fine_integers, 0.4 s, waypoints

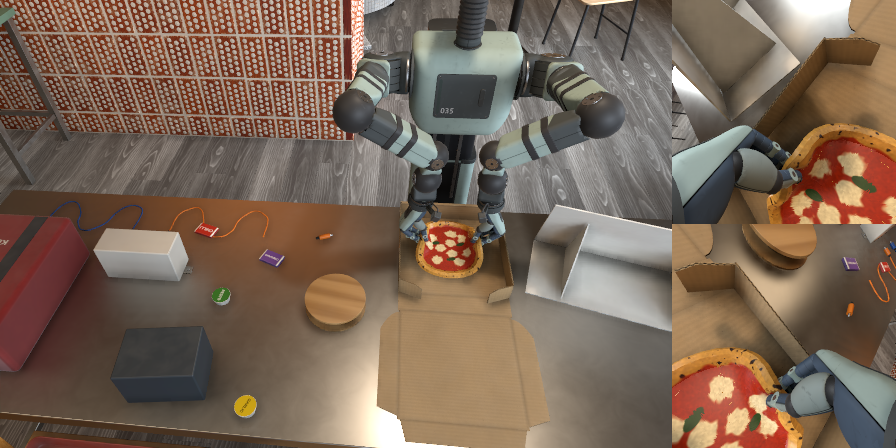R 347 -83 38, 0 50 -87, 0 -87 -50, 0, tips 12 31 105, 16 44 106, 4 43 106, -11 40 103. L 346 63 41, 0 -50 -87, 0 -87 50, 0, tips 12 -30 105, 17 -43 106, 3 -42 106, -11 -39 102. Base. Camera 1273 -179 1016, -70 -10 -71, -11 99 -4
34740,-8321,3827,-26160,13,-42,39,1208,3050,10549,1618,4354,10583,353,4345,10594,-1091,3952,10267,34627,6350,4149,26168,23,60,0,1238,-3020,10537,1735,-4262,10552,337,-4246,10558,-1096,-3933,10241,0,0,0

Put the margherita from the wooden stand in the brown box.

34747,-8310,3839,-26151,14,-44,3706,1248,1403,10398,1795,6430,10531,303,6384,10471,-1129,6228,10228,34626,6337,4148,26166,26,56,3626,1250,-1398,10480,1769,-6440,10567,331,-6296,10542,-1005,-6238,10168,-1,13,4
